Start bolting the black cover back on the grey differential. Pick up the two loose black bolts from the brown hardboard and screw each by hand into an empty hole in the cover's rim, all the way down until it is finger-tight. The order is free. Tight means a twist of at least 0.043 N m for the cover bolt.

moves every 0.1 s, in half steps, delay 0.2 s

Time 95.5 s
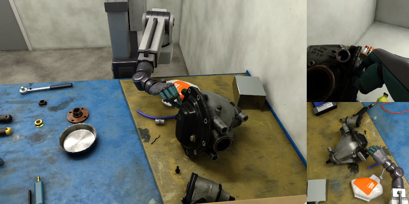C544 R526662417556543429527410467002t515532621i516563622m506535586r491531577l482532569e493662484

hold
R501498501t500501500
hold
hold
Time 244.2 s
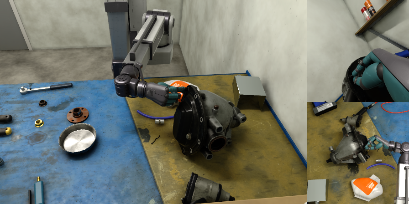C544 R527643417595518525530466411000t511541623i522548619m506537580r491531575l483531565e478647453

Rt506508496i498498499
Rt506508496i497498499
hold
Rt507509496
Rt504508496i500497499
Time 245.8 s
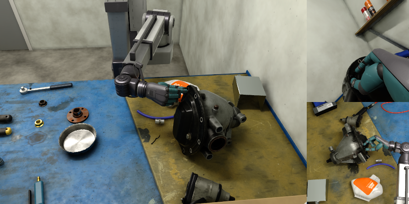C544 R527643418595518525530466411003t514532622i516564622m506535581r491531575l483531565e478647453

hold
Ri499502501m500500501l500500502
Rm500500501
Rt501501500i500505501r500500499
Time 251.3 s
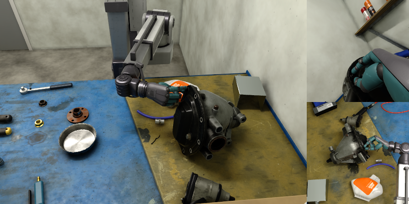C544 R528643418595518525529467410000t509539621i523551619m507537584r492531577l482532568e479647453

Rt509510497m499500501
Rt507510496i498493497l500500501
Rt505510495m500500501r499501501
Rt505511494i498493496
Ri499492496
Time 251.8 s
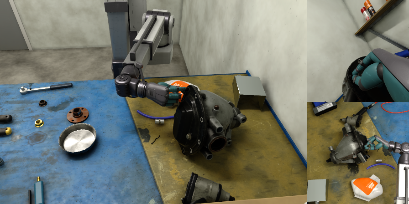C544 R528643418595518525529467410000t515542621i520551620m506537585r492532578l482532569e479647453

Rt506512494m500500501
hold
Rt503499500i499505501
Rt503496500i498508501
Rt503494500i498509501
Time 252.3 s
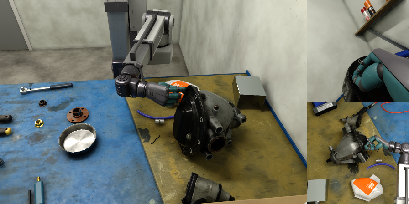C544 R528643418595518525529467410000t515541620i518551619m506537586r491533579l482532569e479647453

Rt501495501i500506501
Rt495497501i504502501
Rt491501500i508498500
Rt490505500i508496500
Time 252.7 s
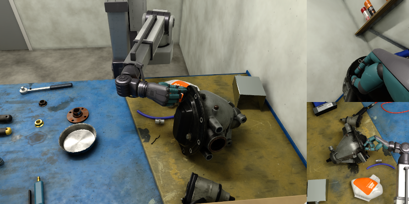C544 R528643418595518525529467410000t516536621i518560620m506537586r491533579l482532569e479647453

Rt496507500i505494500
Rt503509499i499492498
Rt509512497i495488496
Rt511514496i495487496
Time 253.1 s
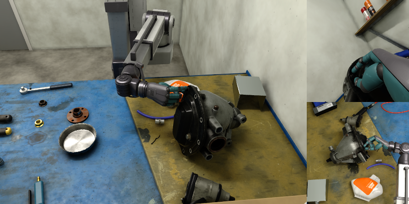C544 R528643418595518525529467410000t508539621i526555621m506538587r491533579l482532569e479647453

Rt511510497i497494498
Rm500499500
Rt508510496i497494497
Rt507510495i498493496
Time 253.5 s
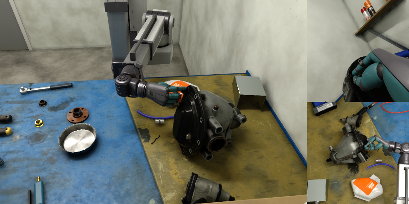C544 R528643418595518524529467410000t514541621i522551620m506538587r491533579l482532569e479647453

Rt506511495
Rt506511495i499493497
Rt506512495i499492497
hold
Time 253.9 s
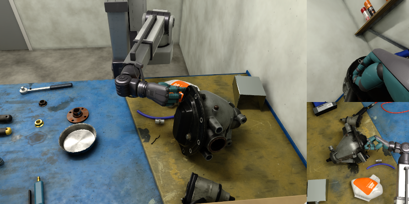C544 R528643418595518525529467410000t514542621i518551619m506538586r491533579l482532569e479647453

Rt506512494
Rt504497500i499507501
Rt504494500i499510501
Rt503495500
R504498501t497497500i502506501
Rt492501500i507500500
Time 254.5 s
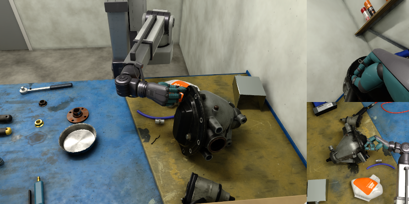C544 R528643418595518525529467410000t517537620i517558620m506537587r491533579l482532569e479647453

Rt490504500i509496500
Rt493506500i506495500
Rt500507499i501493499
Rt506511498i496490498
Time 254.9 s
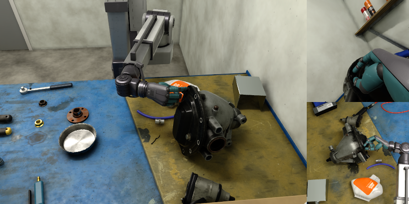C544 R528643418595518525529467410000t508538621i526556620m506537587r491533579l482532569e479647453

Rt510513496i495488496
Rt511510497i496494498
hold
Rt508509497
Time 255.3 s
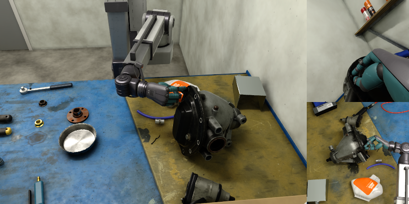C544 R528643418595518525529467410000t512541621i522551620m506538587r491533579l482532569e478647453

hold
Rt506509496i499494497
Rt506510496i499493497
Rt506510495
Rt506511495i499492497
hold
Rt501498500i499505501
Rt500495500i500508501
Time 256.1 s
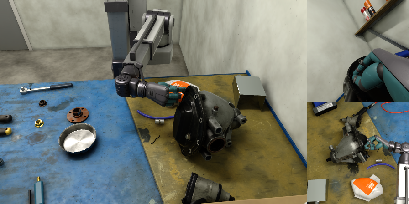C544 R528643418595518525529467410000t515542620i518551620m506538587r491533579l482532569e478647453

Rt500494500i501509501
R506500503t498496500i503506500
Rt495500500i505501500
Rt493504500i507497500
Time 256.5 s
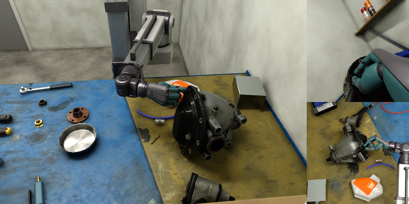C544 R528643418595518525529467410000t514536621i519559620m506537587r491533579l482532569e479647453

Rt493505500i506496500
Rt498506500i502494500
Rt505509498i497491498
Rt509513496i494488496
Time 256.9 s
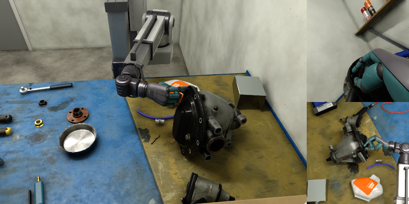C544 R528643418595518525529467410000t507539621i526556620m506538587r491533579l482532569e479647453

Rt512510497i495491497
Ri497494498
Ri498494498
hold
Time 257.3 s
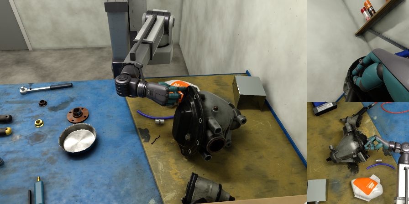C544 R527643417595518524529467410000t514542621i522552620m506538587r491533579l482532569e478647453

Rt504507497
Rt504508497
Ri499493497
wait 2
Rt503510496i500490496
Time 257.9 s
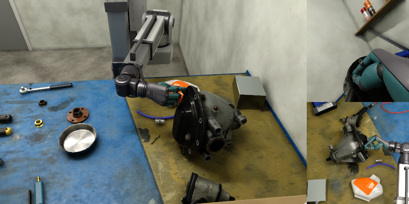C544 R528643417595518525529467410000t516543621i520553620m506538587r491533579l482532569e478647453

Rt500506497i500494497
Rt496498499i502501499
Rt494495500i503505500
Rt495494500i502505500
Rt498495501i499505501
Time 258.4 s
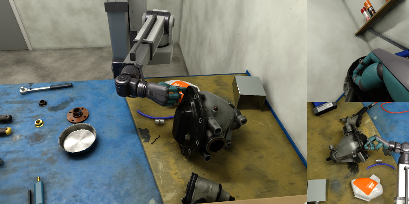C544 R528643417595518525529467410000t514542620i521554620m506538587r491533579l482532569e479647453

Rt503497500i497503500
Rt504498500i496502500
Rt499500500i500499500
Rt500500501i499500502r500499499l500500501
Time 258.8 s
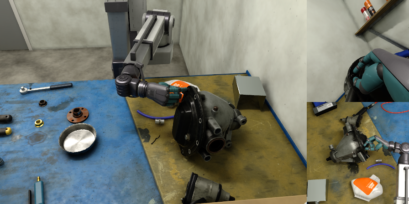C544 R528643418595518525529467410000t513536620i520559620m506537587r491533579l482532569e479647453

Rt501499502i498501502m500499500
Ri497500501
Ri497499500
Rt501496500i497502500
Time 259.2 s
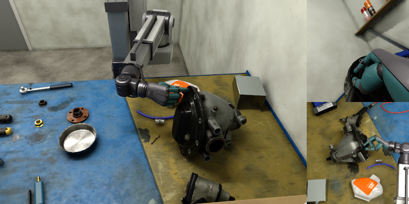C544 R528643418595518525529467410000t514535622i518561622m506537587r491532579l482532570e479647453

R500500500t501495500i497504500
R501500499499502501500i498504500
R501498499
Ri500501500
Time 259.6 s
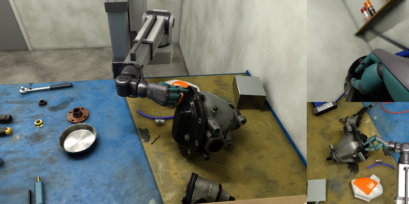C544 R528643417595518524529466410005t515531622i515565623m506536587r491532579l482532570e479647453

Ri500499500
hold
Rt500504500
Rt500506500i501497500
Ri501495499
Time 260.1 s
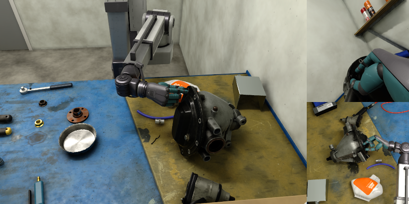C544 R528643417595518524529466410005t515531622i515565623m506536587r491532579l482532570e479647453

Rt500505500
Rt500499500i500497500
Rt500502499i499505501
Rt501506497i499500500m500499499r500499498l501500499
Rt501511496i501495499m500498496r500499496l501499497
Rt501511496i501493498m500498496r500499496l502499496
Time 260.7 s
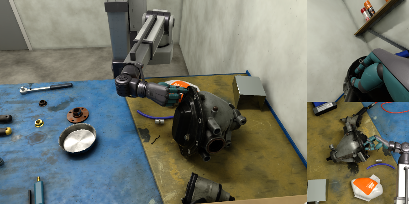C544 R528643417595518524529466410000t515535622i516563622m506536587r491532579l482532570e479647453

Rt501508498i501496499m500498496r500499496l501499496
Rm500498496r500499496l501500497
Ri500497500m500498496r500499496l501500498
Rm500499496r500499496l501500498
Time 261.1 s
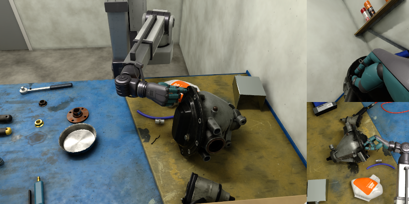C544 R527643417595518524529466410000t515539621i516560622m506534583r491530575l483531565e478647453

Rr500499496
Rt501508498i501496499m500500497
Rt501508498i501495499r500500497
hold
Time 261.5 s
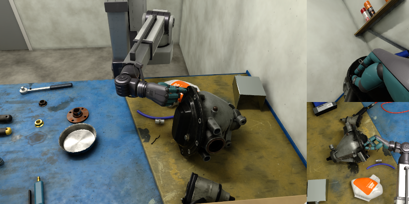C544 R527643417595518524529466410000t515540621i516559622m506534579r492529571l483530562e478647453

Rt500507498i500496499m501499498r500500497l500501500
Rt500508498i500496499m501499496r500500497l500501499
Rt501509497i501495499r500500496l501500498
Rt501510496i501494498m500499496r500499496l501500498
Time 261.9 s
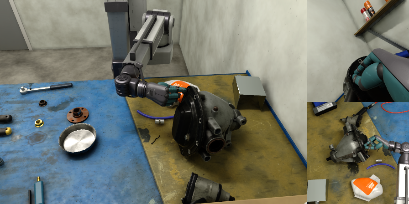C544 R527643417595518524529466410000t516543621i517555621m507534577r492529568l483531560e478647453

Rm500499496r500500496l501500498
Rm500499496r500500496l500500498
Rm500499496
Rm500499496r500500497
Rt499496502i499502501m500503514r499502513l499502514
Rt499496501i500499500
Ri500499500
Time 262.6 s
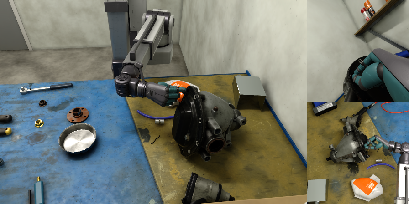C544 R527643417595518524529466410000t516544621i517555621m507533572r492529565l483531557e478647453

Ri501497499
Rt499501500m500501504l501500501
Rt500506498i501493498m500499500r500499497l501499498
R504500504t501511496i502488496m500498496r500499496l502499496
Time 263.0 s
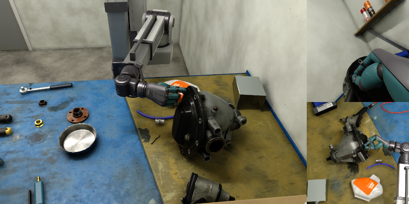C544 R527643417595518524529466410000t516542621i517555621m507536584r491531578l481532570e478647453

R503498503t501511495r500499496
Rt501512496i502488496m500498496r500499496l502500496
Rm500499496r500499496l502499496
Rt501512495m500499496r500499496l501499496
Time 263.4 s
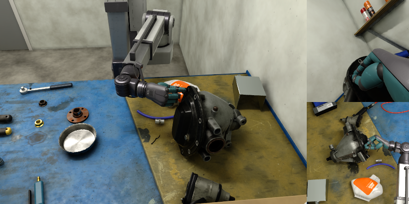C544 R527643417595518524529466410000t516542621i518552620m506535582r491530575l483531567e478647453

Rt501514495i501488496m501499496r500499496l501499496
R503498503m501499496r500499496l501500496
Rm501499496r500499496
Rt501515494m500499496r500499496l500500498
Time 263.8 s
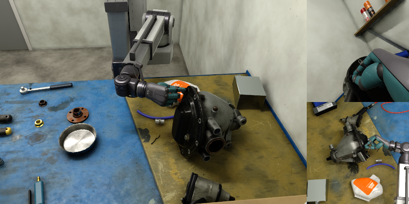C544 R527643417595518524529466410000t516542621i517552620m506535580r492529571l484530561e478647453

Rm500499496r500500496l500500498
Rm500499496r500500496
Rl500501499
R507500501t501510496i501492497m500499499r500500501l500500502
R510500501t500499499i499503501m500500505r500501506l500501508
R510502501t499489500i498511502m500502506l500500508
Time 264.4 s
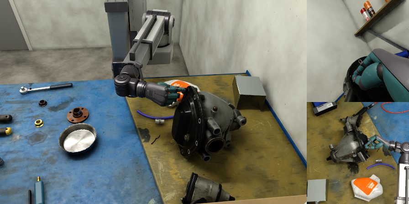C544 R527643417595518524529466410000t515543622i517552620m506534576r492528566l483531557e478647453

R509502503t499487500i498512502m500500508r499503507l499502510
Rt499486502i499510502m500501506r499503506l499501507
Rt499489501i499506501m500501505
R501498501t500502501i499505501r500500502l500501503
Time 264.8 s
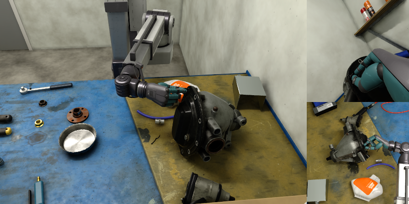C544 R528643417595518524529466410001t515533621i516563622m506535583r491530574l482531566e479647453

Rt500508500i500499500
Rt501508500i501495499
Rt500507499
Rt500500499i500498500
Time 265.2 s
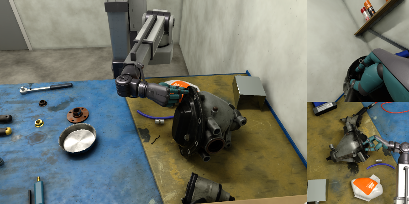C544 R528643417595518524529466410003t515533622i515566623m506536586r491531578l482532570e479647453

Ri499502501
Rt500499500
Ri500498500
Ri501496499
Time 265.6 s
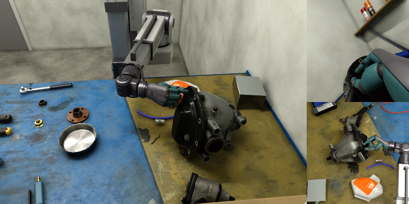C544 R528643417595518524529466410002t515534622i515564623m506536587r491531578l482532570e479647453

Ri501495499
hold
Rt501501499i499507501
Rt501506498i499503500m500500499r500500499l501500500
Rt501510496i500497499m500498496r500499496l501499497
Rt501512496i501491498l502499496
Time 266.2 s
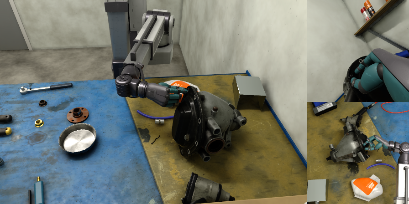C544 R528643417595518524529466410001t515534622i516564622m506536587r491531578l482532570e479647453

Rt501509497i501495499m500498496r500499496
Rt501505499i500500501m500498496r500499496l501499496
Rt501504499m500498496r500499496
Rm500499496r500499496l501500497
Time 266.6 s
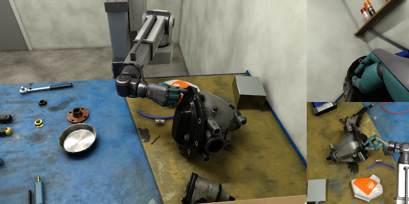C544 R528643417595518524529466410000t515538620i516560622m506534582r491530575l483531566e479647453

R503498503t501507499i500496499r500499496
Ri501495499m500500498r500500497
Rt502507499m500500498
Rt502507498r500501498l500500501
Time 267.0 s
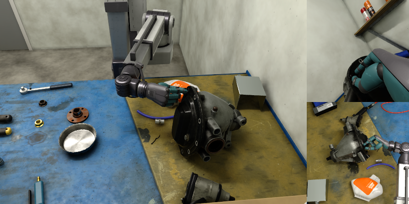C544 R528643417595518524529466410000t514539621i516561622m506533578r492529571l483531562e479647453

hold
Rt501503499i500498500m501500500r500500499
R504498501t500499500i500501500m500500501r500499500l501500500
R503498500
Rt500499500i500501500
Rt500499500i500502500
Rt500499500
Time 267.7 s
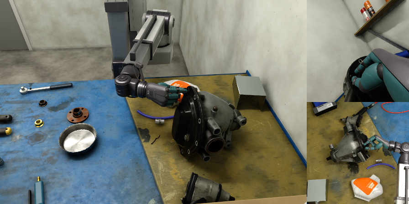C544 R527643417595518524529466410000t514537622i516562622m506533578r492529570l483531561e478647453

Rt500495500i499505501r500501500l500500501
Rt501491500m500501504r500501503l499501505
Rt501491500i499503500m500502506r499502505l499501506
Rt501496500m500502507l500501506
Rm500501503r500501503
Rt500501500m500501503r500501502
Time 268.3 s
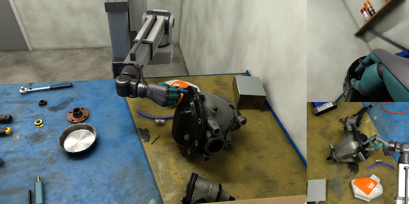C544 R528643417595518524529466410007t515528622i515566623m507535583r492530574l482531566e478647453

Rr500500502l500501502
Rl500501502
R500498503497504503500l500501502
R499496504493508510500
R499494504489512517500
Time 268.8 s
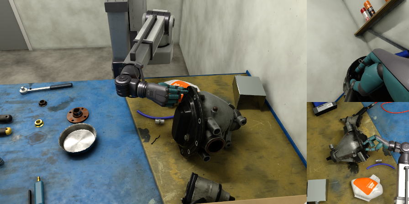C544 R527643417596519523528466410007t515529622i515566622m507536586r491531578l482532570e478647453

R500492503486514523500
R501492504485516527500
R501492504484516531500
R503492506485514533500
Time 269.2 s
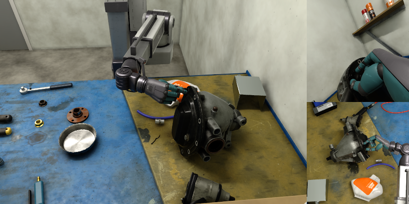C544 R527643417593535511525462411007t515529622i515566622m507536586r491531579l482532570e479640458

R503492506484514534500
R503492506482514533500
R503494506482516533500
R506494506484516531500
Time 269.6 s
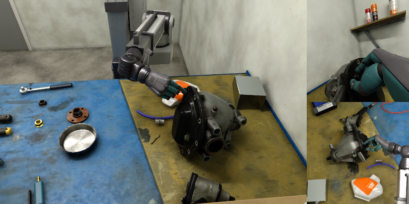C544 R526642417582557497526458413007t515529622i515566622m507536586r491531579l482532570e483631465

R507494507484516531500
R509496505482516530500
R507494507482516530500
R509496505484518531500
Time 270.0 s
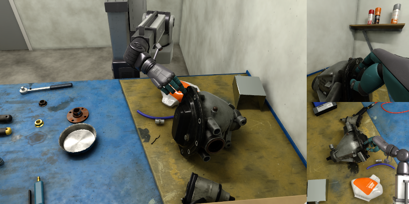C544 R526642417566572480526453416007t515529622i515566622m507536586r491531579l482532570e489626473

R509496505482518533500
R510498507482518530500
R510498507482518530500
R511498505485516524500
